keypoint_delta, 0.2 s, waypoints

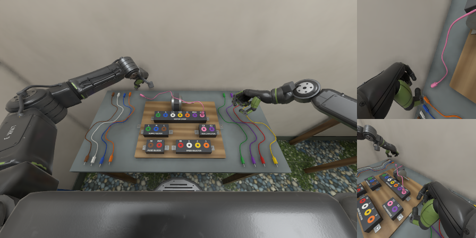R 260 432 340, -54 80 -25, -41 1 91, 11, tips 17 28 106, 18 65 107, 6 43 74, -10 40 66, -21 39 59. L -223 475 554, -41 90 15, -43 -5 -90, 11, tips 17 -28 106, 17 -66 108, 7 -44 74, -10 -40 66, -21 -39 60. Base. Head 0 56. Camera 582, 0 83 56, 100 0 0

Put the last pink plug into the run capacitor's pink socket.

R500500500501500496497500504t500500500i500500500m500500500r500500500l501500500 L495551496474483526486484530t500500500i500499500m500500500r500500500l500500500 B500500500 E500499
